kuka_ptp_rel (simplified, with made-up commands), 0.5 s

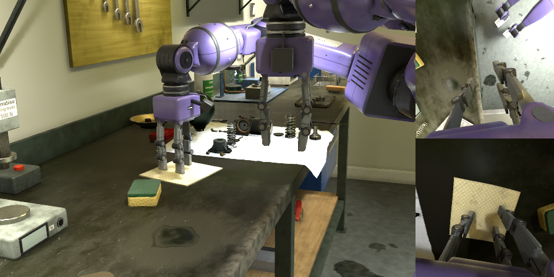R joints -48 132 82 90 106 -83 84, 604 -308 33, 0 0 -100, 78 62 0, 50. L joints 144 69 -80 112 -63 95 -44, 496 67 177, 0 0 -100, -87 50 0, 50. Torso joints 324. Camera 842 808 383, -26 -93 -25, -96 28 -3

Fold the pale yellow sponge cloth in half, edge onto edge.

R: PTP_REL {A1 -0.77, A2 0.08, A3 -0.76, A4 0.44, A5 -0.31, A6 1.56, A7 0.14}
